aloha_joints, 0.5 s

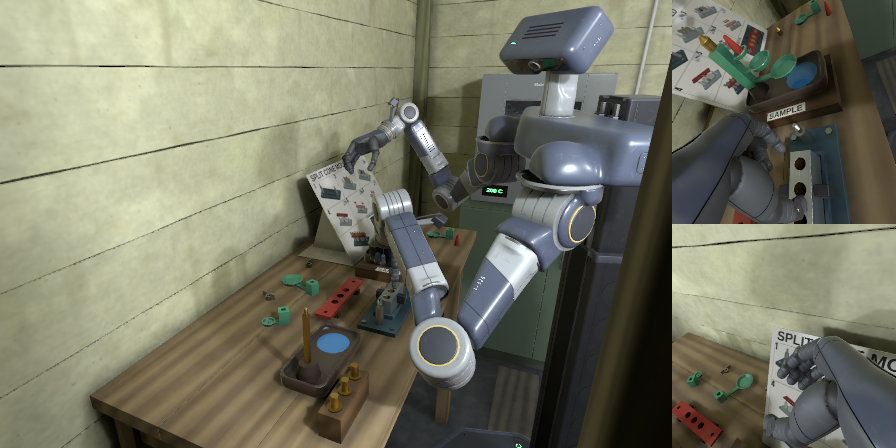R joints 68 62 -31 100 88 -97 37, 456 -302 281, 6 70 -71, 100 -9 0, 44, tips 15 17 124, 21 76 126, 4 77 126, -12 77 122, -27 79 109. L joints 37 54 -71 116 73 -84 -14, 345 11 86, -3 0 -100, -13 99 0, 36, tips 15 -11 124, 15 -82 126, 6 -43 74, -10 -40 66, -21 -39 59. Torso joints 546. Base. Camera 340 925 547, 14 -93 -34, -99 -15 -1
[0.642, 0.949, -1.245, 2.032, 1.280, -1.467, -0.237, 0.38, 0.015, -0.011, 0.124, 0.015, -0.082, 0.126, 0.006, -0.043, 0.074, -0.010, -0.040, 0.066, -0.021, -0.039, 0.059, 1.190, 1.087, -0.539, 1.745, 1.534, -1.690, 0.637, 0.46, 0.015, 0.017, 0.124, 0.021, 0.076, 0.126, 0.004, 0.077, 0.126, -0.012, 0.077, 0.122, -0.027, 0.079, 0.109, 0.546, 0.000, 0.000, 0.000]

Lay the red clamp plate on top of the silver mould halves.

[0.625, 0.931, -1.186, 1.938, 1.199, -1.448, 0.026, 0.36, 0.015, -0.013, 0.124, 0.015, -0.081, 0.126, 0.006, -0.044, 0.074, -0.010, -0.040, 0.066, -0.021, -0.039, 0.060, 1.190, 1.088, -0.539, 1.744, 1.535, -1.691, 0.637, 0.46, 0.015, 0.017, 0.124, 0.021, 0.076, 0.126, 0.004, 0.077, 0.125, -0.012, 0.077, 0.122, -0.027, 0.079, 0.109, 0.546, 0.000, 0.000, 0.000]
